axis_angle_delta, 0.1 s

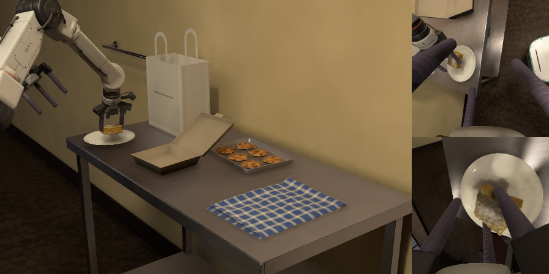R 715 -12 71, 26 41 -88, 50 -83 -24, 72. L 508 56 193, 25 -62 -74, -95 -3 -30, 116. Camera -696 -1555 688, 76 58 -31, 60 -80 -2

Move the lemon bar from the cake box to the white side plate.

right position: 0.4 1.5 -1.0; rotation: -0.38 -0.06 -0.92 0.3; gripper: 7.2
left position: 0.0 0.0 0.0; rotation: 0.85 0.17 -0.49 0.1
